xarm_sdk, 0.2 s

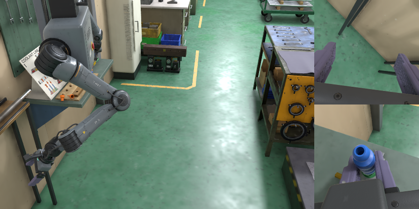R 2 -857 877, 20 -75 -64, -96 -26 1, 27. L 196 378 818, 66 -7 -74, 26 -91 32, 94. Base. Camera -275 1398 1791, -8 -84 -53, -99 10 -1
right.set_servo_cartesian([2.3, -857.1, 876.8, 179.1, -50.5, -74.1])
right.set_gripper_position(243)
left.set_servo_cartesian([195.8, 378.4, 817.6, 157.0, -36.1, 30.0])
left.set_gripper_position(850)
base.move(0.0, 0.0, 0.0)

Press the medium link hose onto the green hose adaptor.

right.set_servo_cartesian([2.4, -856.6, 875.0, 178.9, -49.9, -74.0])
right.set_gripper_position(6)
left.set_servo_cartesian([195.8, 378.8, 817.7, 157.0, -36.1, 30.0])
base.move(-0.2, 0.0, 0.0)
